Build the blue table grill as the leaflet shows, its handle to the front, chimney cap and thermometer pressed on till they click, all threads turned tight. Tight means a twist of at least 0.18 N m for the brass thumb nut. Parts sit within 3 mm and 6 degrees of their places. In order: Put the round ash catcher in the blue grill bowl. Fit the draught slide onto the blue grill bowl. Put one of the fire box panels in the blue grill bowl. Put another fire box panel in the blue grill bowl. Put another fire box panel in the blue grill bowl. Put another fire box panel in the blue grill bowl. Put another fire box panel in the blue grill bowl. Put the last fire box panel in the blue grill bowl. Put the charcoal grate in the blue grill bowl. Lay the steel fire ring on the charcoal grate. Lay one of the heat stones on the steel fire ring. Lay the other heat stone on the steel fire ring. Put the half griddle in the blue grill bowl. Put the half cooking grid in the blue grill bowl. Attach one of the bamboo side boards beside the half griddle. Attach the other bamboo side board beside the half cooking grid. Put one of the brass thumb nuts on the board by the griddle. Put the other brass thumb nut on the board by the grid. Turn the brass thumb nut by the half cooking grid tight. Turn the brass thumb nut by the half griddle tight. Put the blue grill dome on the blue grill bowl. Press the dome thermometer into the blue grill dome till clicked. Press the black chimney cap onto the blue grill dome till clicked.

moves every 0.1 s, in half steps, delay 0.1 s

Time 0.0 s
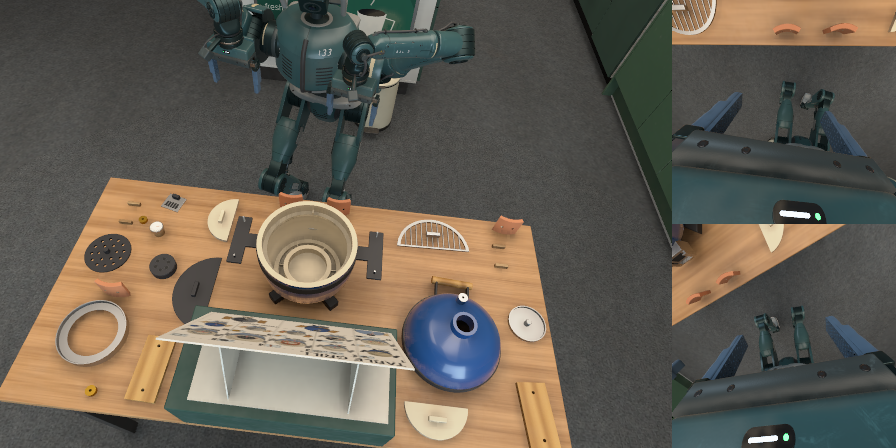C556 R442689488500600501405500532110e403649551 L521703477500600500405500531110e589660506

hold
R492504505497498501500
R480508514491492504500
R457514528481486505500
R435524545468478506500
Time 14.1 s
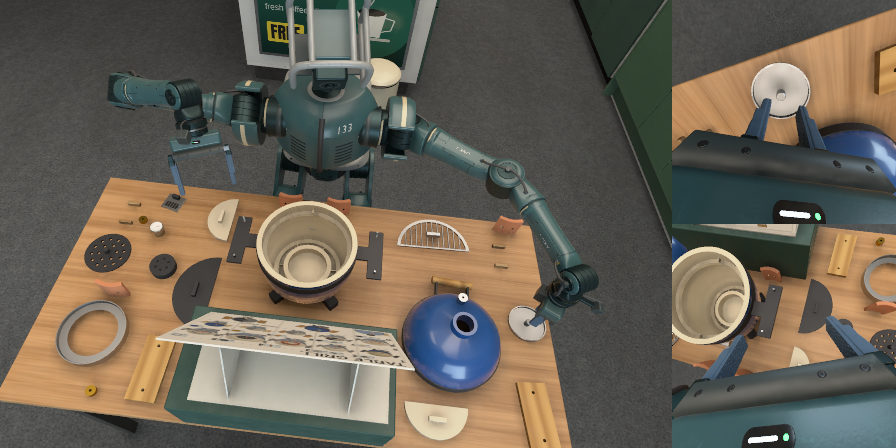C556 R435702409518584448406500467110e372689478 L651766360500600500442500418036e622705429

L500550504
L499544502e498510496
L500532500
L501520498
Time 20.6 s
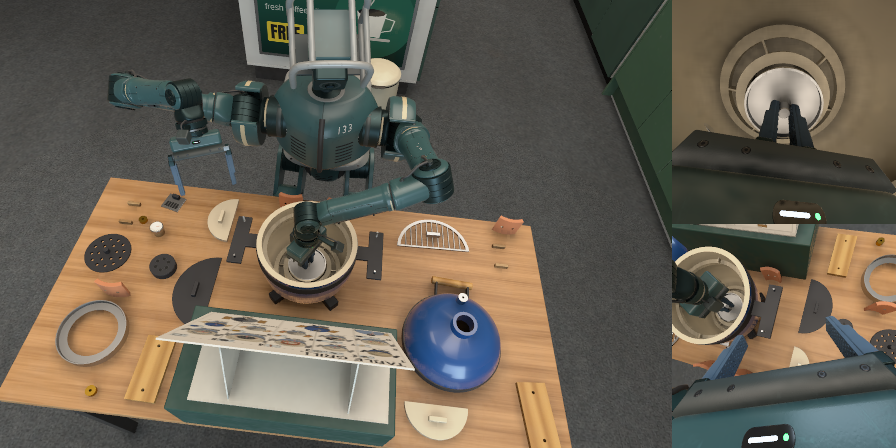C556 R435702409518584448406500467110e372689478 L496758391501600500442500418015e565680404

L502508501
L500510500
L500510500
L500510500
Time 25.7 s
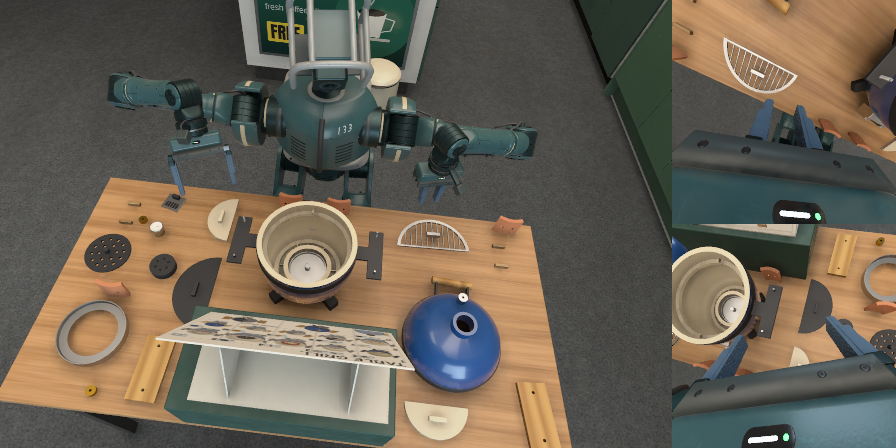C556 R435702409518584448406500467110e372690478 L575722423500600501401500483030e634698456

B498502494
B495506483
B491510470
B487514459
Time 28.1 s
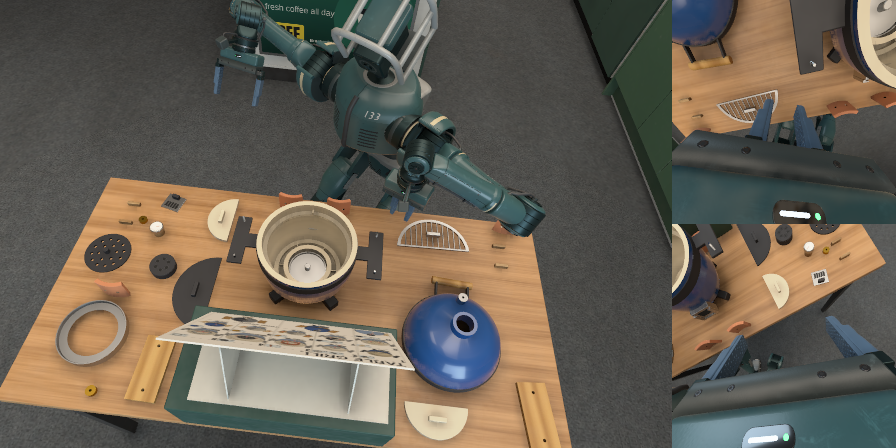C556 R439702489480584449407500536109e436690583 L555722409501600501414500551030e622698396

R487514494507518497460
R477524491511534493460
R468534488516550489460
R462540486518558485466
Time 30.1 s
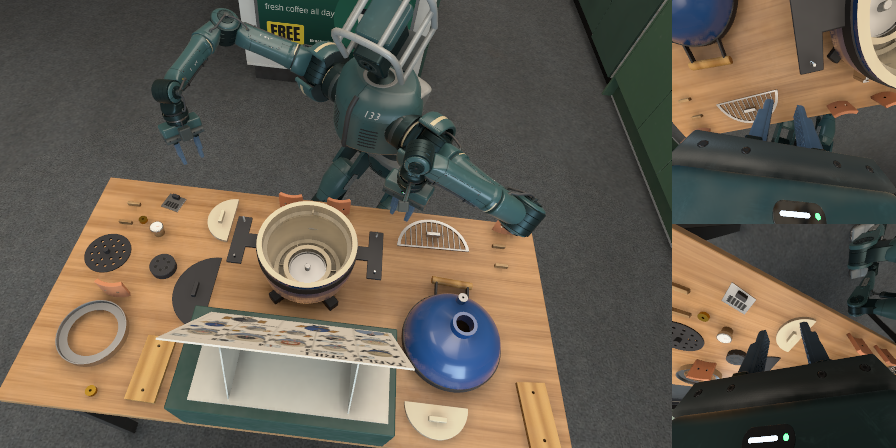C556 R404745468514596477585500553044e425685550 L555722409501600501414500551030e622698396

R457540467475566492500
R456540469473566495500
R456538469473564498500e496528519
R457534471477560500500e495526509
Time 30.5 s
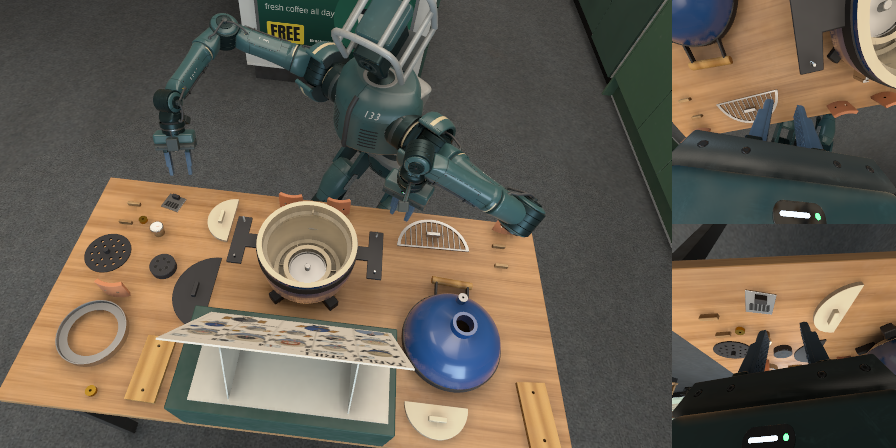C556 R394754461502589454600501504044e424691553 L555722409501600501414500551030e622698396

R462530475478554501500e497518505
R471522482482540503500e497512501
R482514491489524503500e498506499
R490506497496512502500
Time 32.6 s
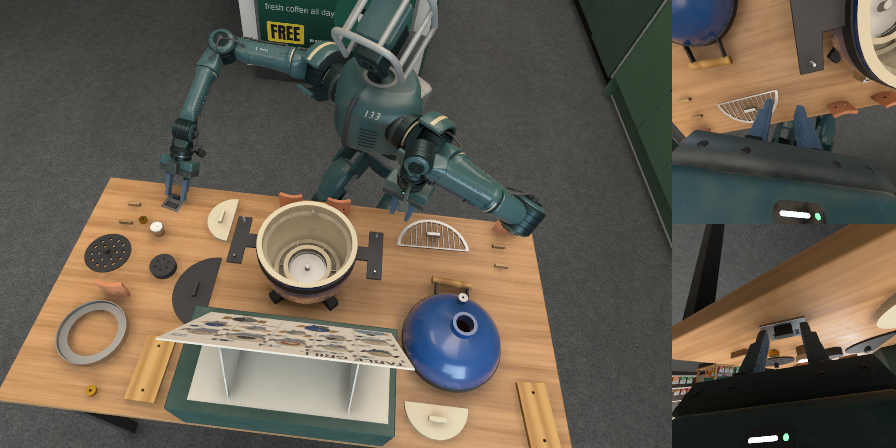C556 R386777457479581445594500465044e422703552 L555722409501600501414500551030e622698396

R499500502500500500460
R500500500500500500462
hold
hold
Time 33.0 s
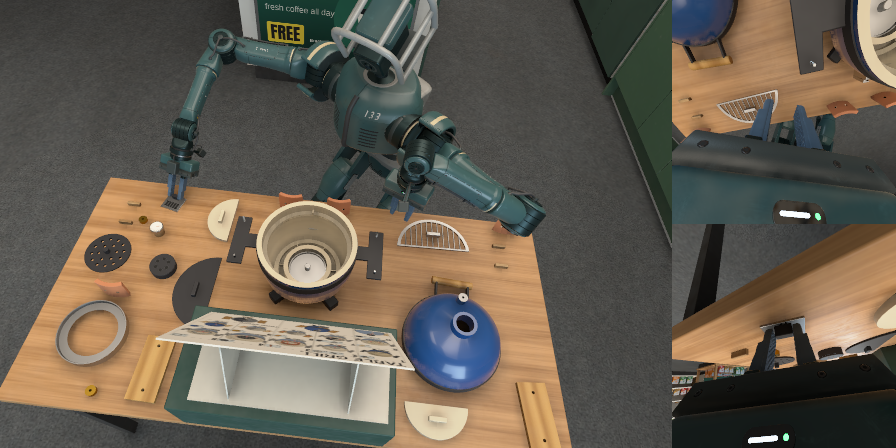C556 R386777457479581445594500465023e422703553 L555722409501600501414500551030e622698396

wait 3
R500496500
R500488500
R500476500
R504468500500496500500
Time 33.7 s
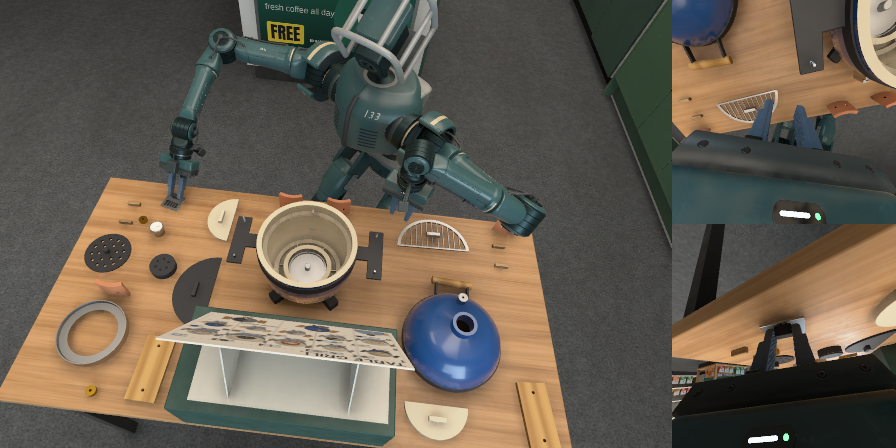C556 R386775457479581445594500465023e422703553 L555722409501600501414500551030e622698396

R518464497505486499500
R536460494513474498500
R556462492520458498500
R573464491525444497500
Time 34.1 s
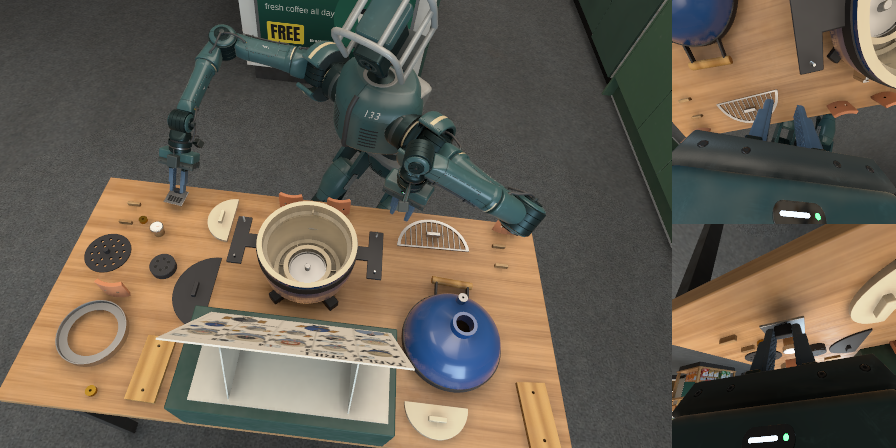C556 R393766456491586450599501484023e422699553 L555722409501600501414500551030e622698396

R578466491529438499500e500470461
R580468492530436504500e501468452
R580466492530434509500e503470445
R577468493529436510500e505470445
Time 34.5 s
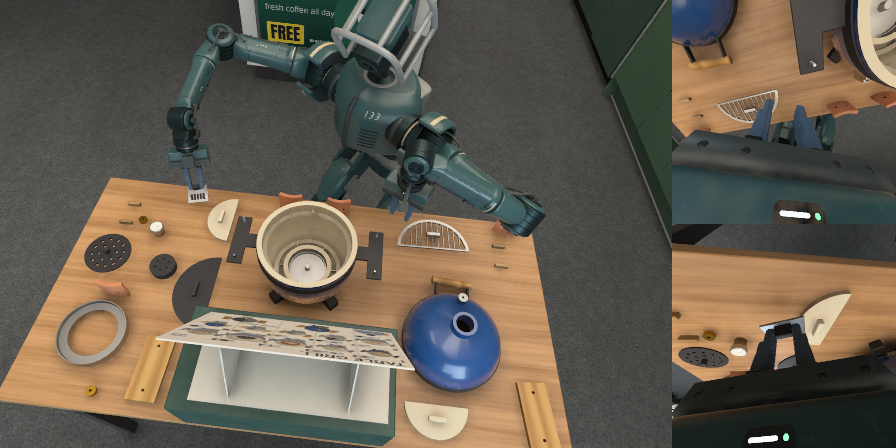C556 R409760455508594468596501527023e422695546 L555722409501600501414500551030e622698396

R574468493527438514500e509468442
R573466491525436517500e514464443
R571466491523436521500e518462443
R569466490520436521500e522458448
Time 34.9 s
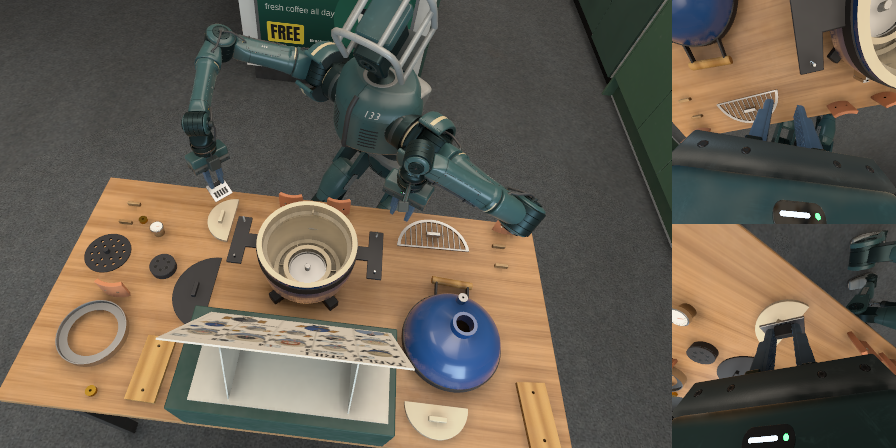C556 R425752453507599491572501570023e424687533 L555722409501600501414500551030e622698396

R570464489518436525500e524462449
R566464488514438527500e528460454
R567464486509436528500
R566464484506436529500
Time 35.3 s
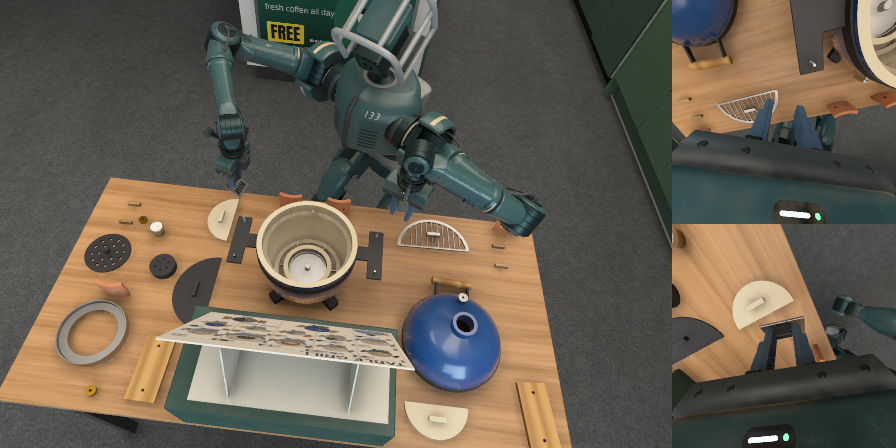C556 R442743449485599502523501597023e431676520 L555722409501600501414500551030e622698396

R567464482503438530500
R566464479500438528500
R567462478497436528500
R570462477492436528500e534460486
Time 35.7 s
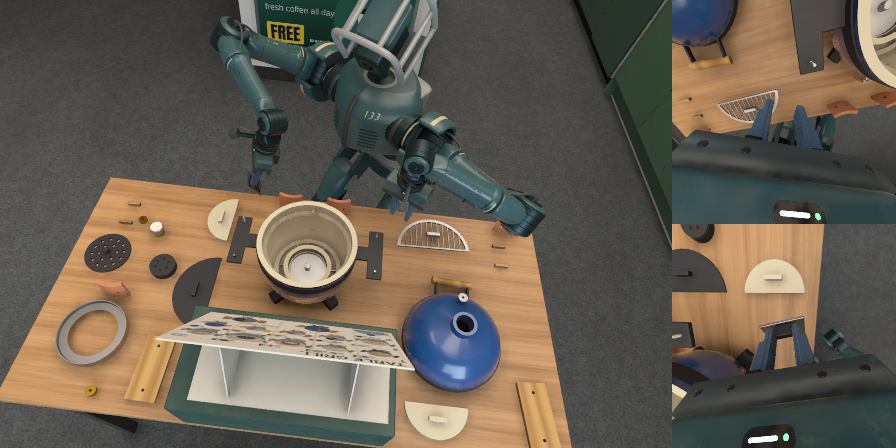C556 R455736445467594492480501598023e437670515 L555722409501600501414500551030e622698396

R571462475488436528500
R571460475485436526500
R574460474482436522500
R577460474479436520500
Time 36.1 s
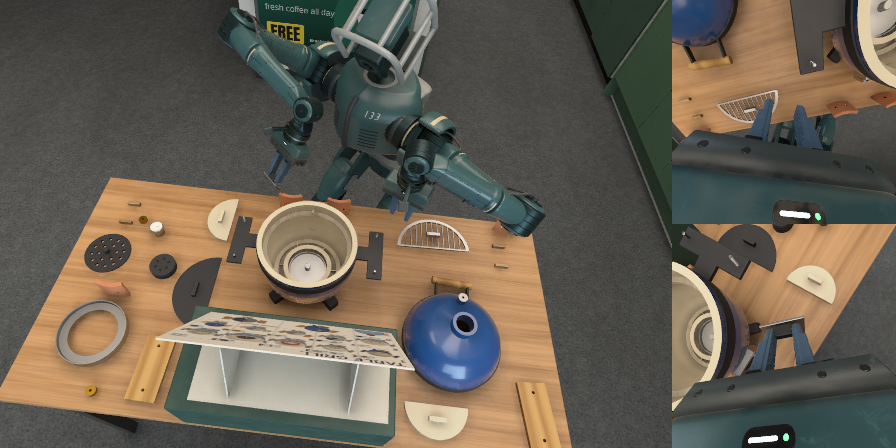C556 R471727440458583464435500576023e443662512 L555722409501600501414500551030e622698396

R579460473475438518500
R579464473475438515500e503492511
R576474475475440511500e495500509
R568488480477446507500
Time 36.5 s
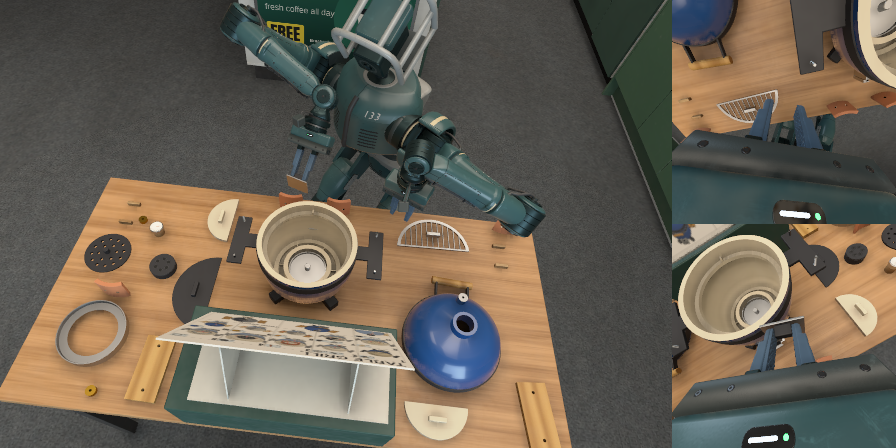C556 R490718433477567430405501532023e445660514 L555722409501600501414500551030e622698396

R553518485481458505500
R537550489487472502500
R519574492495486501500
R506584494
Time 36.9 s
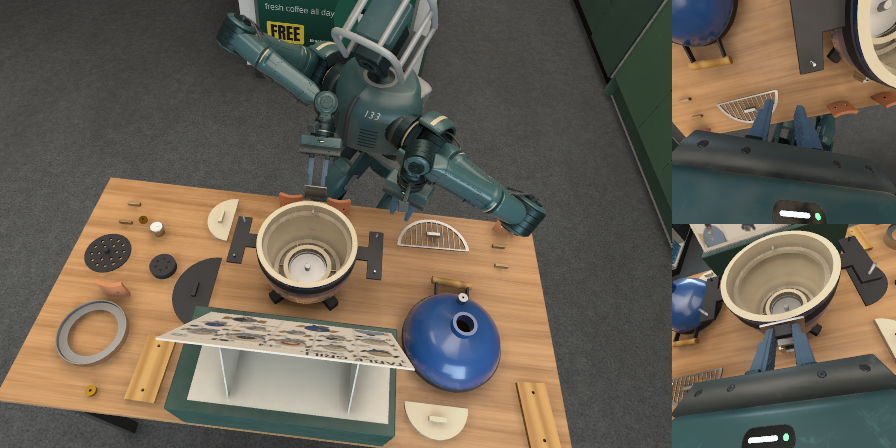C556 R499725431492559420400500510023e442665510 L555722409501600501414500551030e622698396

R500578493
R497566489
R498544487498500499500
R499526490
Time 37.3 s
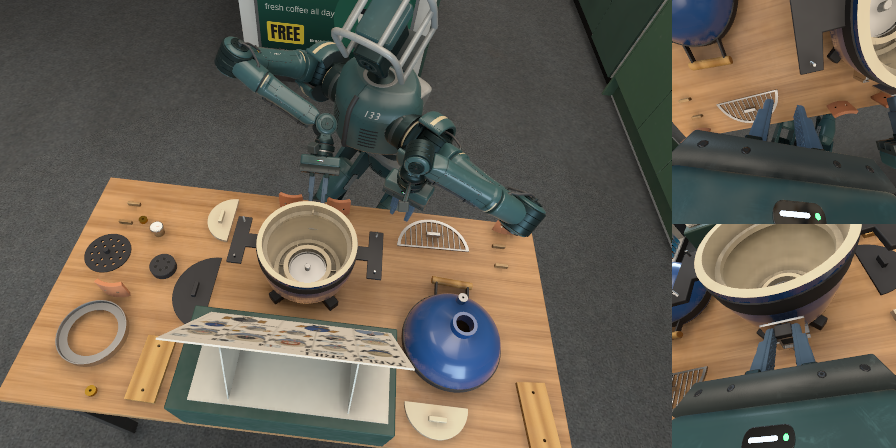C556 R499742428493559420400500509023e441677499 L555722409501600501414500551030e622698396

hold
hold
R500500500
hold
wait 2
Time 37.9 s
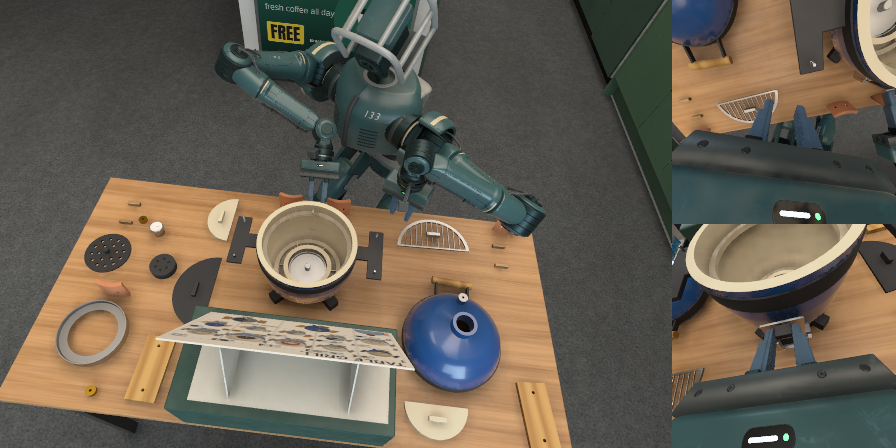C556 R499744428493559419400500509023e441679498 L555722409501600501414500551030e622698396

R499500502
R496500502
R495500504
R497502505
R498502503
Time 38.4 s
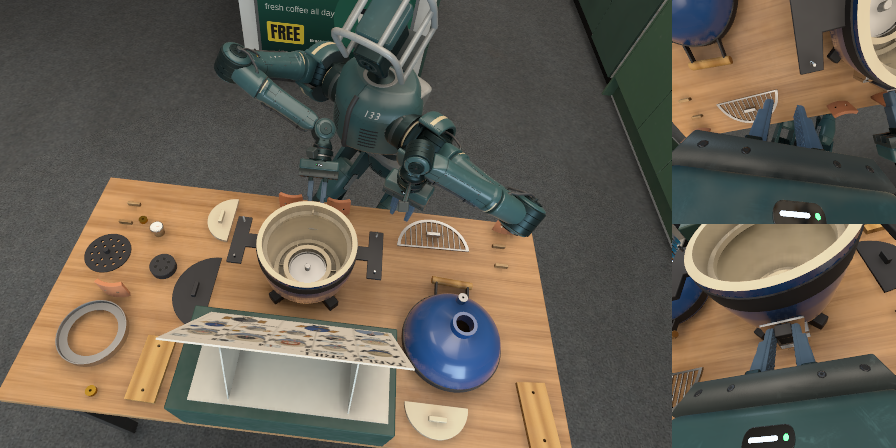C556 R498744428493559419400500509023e440679499 L555722409501600501414500551030e622698396

R497504501
R500506500
R500506500
R499504497
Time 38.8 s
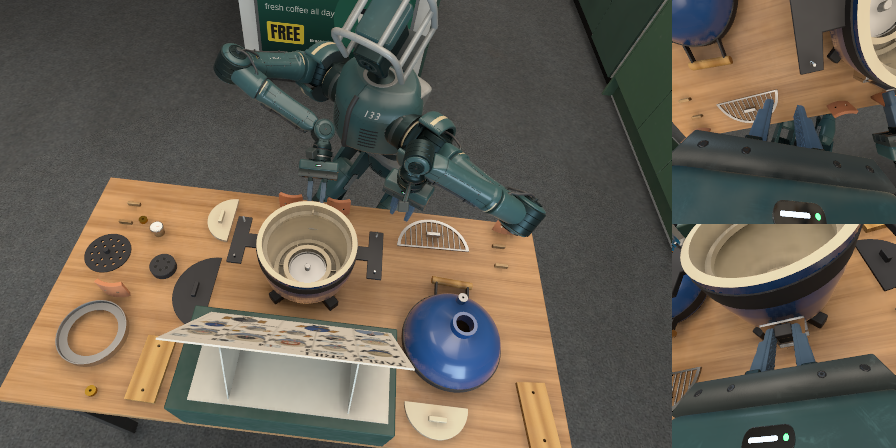C556 R498745429493559419400500509023e440679499 L555722409501600501414500551030e622698396

R499502495
R500502496
R501504498
R500508500
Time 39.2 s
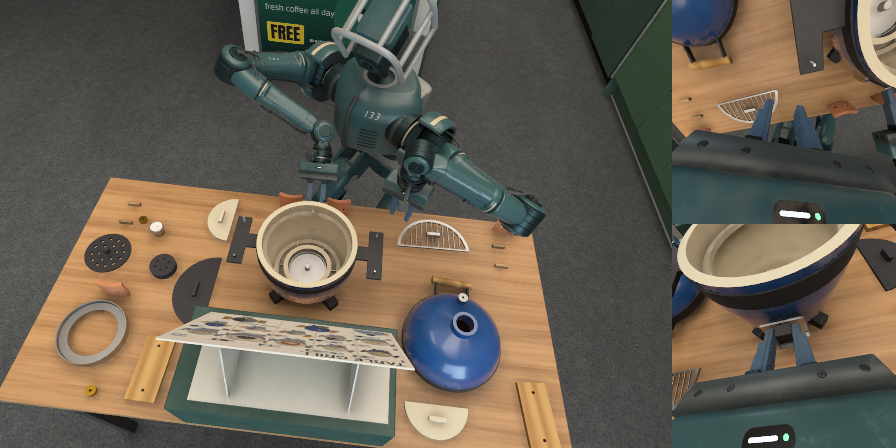C556 R498746428493559419400500509023e440680498 L555722409501600501414500551030e622698396

R500508500
R500508500
R500508500
R500510500
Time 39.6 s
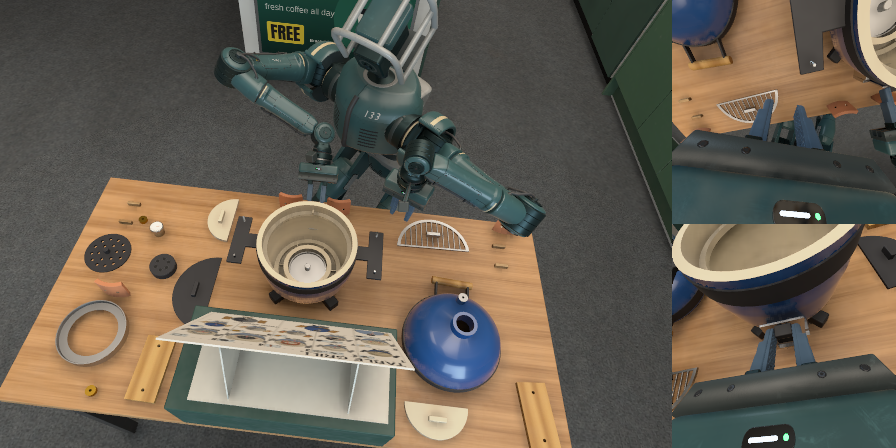C556 R498748428493559419400500509023e440682497 L555722409501600501414500551030e622698396

R500510500
R500508500
R501508503
R501510503
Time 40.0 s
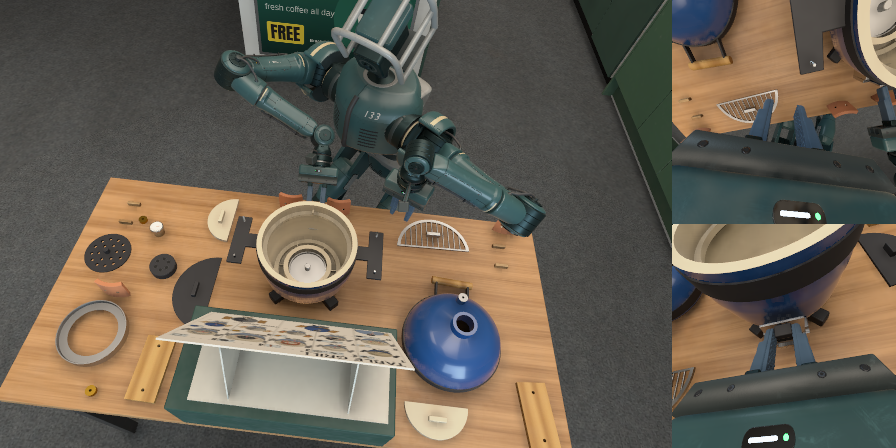C556 R498750428493559419400500509023e440683497 L555722409501600501414500551030e622698396

R500510500
R500510500503500499500
R500510500e504498498
R500510500
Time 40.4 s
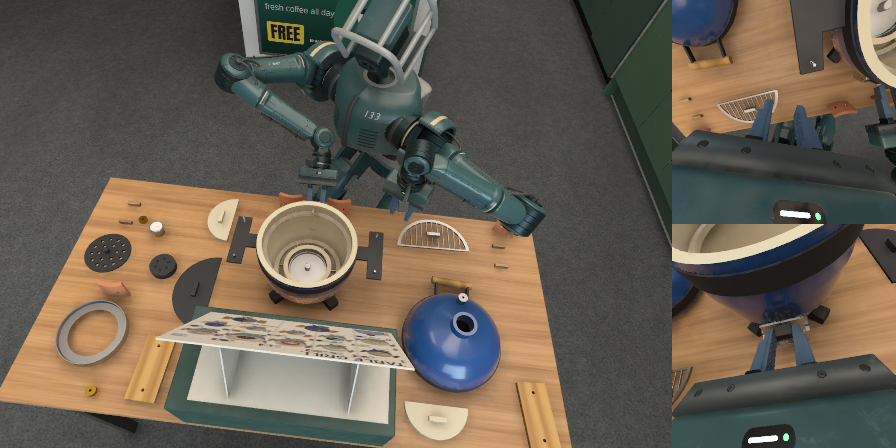C556 R498752428493559420400500509023e439685496 L555722409501600501414500551030e622698396

R500510500
R500510500
R500510500
R500510500
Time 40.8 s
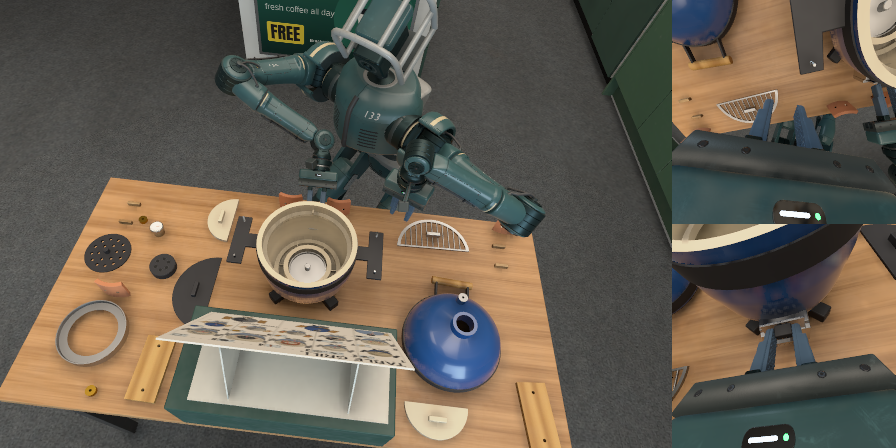C556 R498755428493559420400500509023e440686495 L555722409501600501414500551030e622698396

R500510500
R500510500
R500510500
R500508500
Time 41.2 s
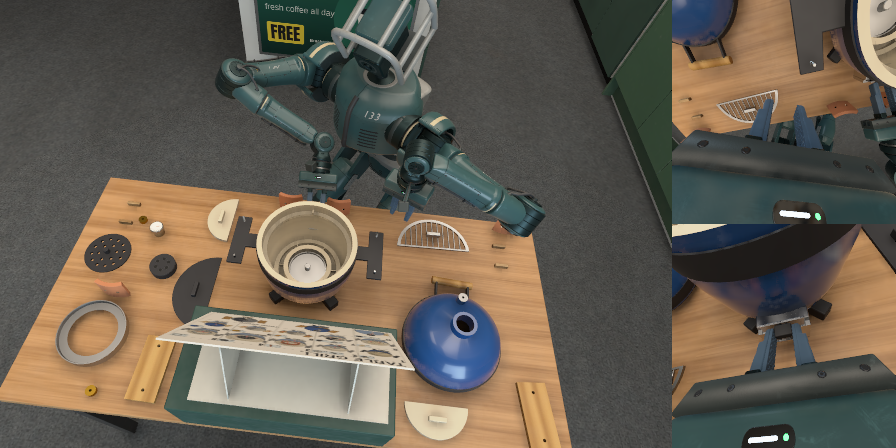C556 R498757428493559420400500509023e440688494 L555722409501600501414500551030e622698396

hold
hold
R500500500500500500500
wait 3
R500500500500500500510
hold
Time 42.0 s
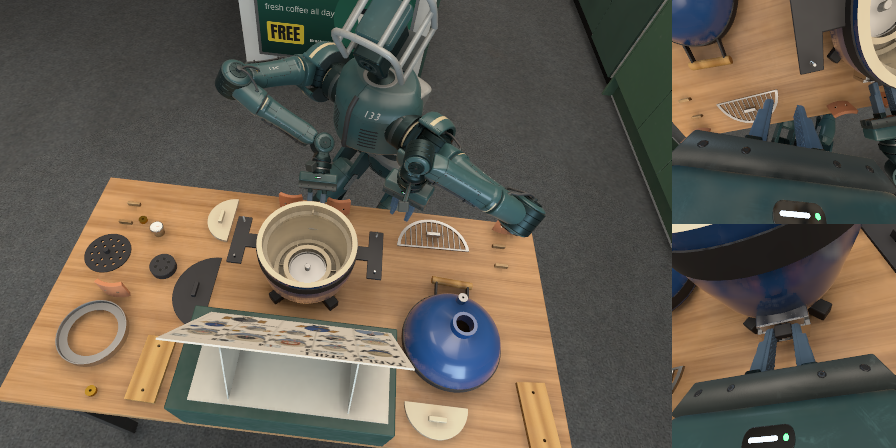C556 R498757428493559419400500509023e440688494 L555722409501600501414500551030e622698396

hold
hold
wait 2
R500500504 L486500503500506500503
R502500513 L470502507500514500500
